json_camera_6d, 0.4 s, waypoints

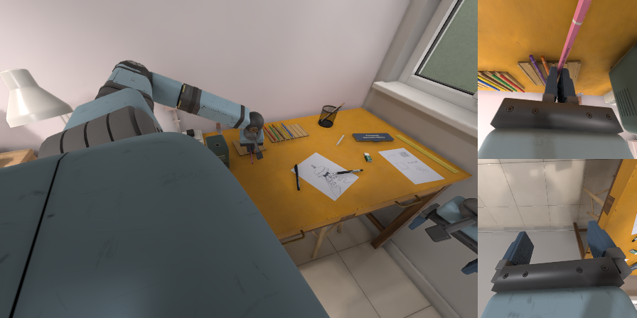R 446 184 422, 0 74 67, -43 -61 67, 94. L 51 -52 866, -2 49 87, -100 5 -5, 6. Camera 602, 0 -74 -67
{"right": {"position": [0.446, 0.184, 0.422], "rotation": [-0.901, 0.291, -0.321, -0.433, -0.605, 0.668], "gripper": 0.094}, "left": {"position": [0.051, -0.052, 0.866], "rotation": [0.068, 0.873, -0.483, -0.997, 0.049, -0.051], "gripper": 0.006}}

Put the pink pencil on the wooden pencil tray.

{"right": {"position": [0.446, 0.184, 0.422], "rotation": [-0.901, 0.291, -0.321, -0.433, -0.605, 0.668], "gripper": 0.094}, "left": {"position": [0.026, -0.089, 0.931], "rotation": [0.314, 0.841, -0.440, -0.943, 0.223, -0.246], "gripper": 0.000}}
